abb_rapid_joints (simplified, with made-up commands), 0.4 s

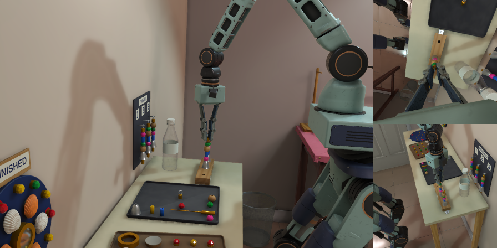R joints 7 34 -10 117 12 30 36, 445 -116 152, 0 0 -100, 88 48 0, 12. Torso joints 389. Base. Camera 341 1151 499, 14 -96 -24, -99 -15 4
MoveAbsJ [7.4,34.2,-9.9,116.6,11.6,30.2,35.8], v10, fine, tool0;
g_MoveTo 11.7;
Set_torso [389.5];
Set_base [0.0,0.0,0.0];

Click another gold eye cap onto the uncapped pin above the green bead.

MoveAbsJ [7.6,34.8,-9.7,116.6,11.7,29.5,35.6], v10, fine, tool0;
g_MoveTo 0.2;
Set_base [-0.1,-0.1,0.0];
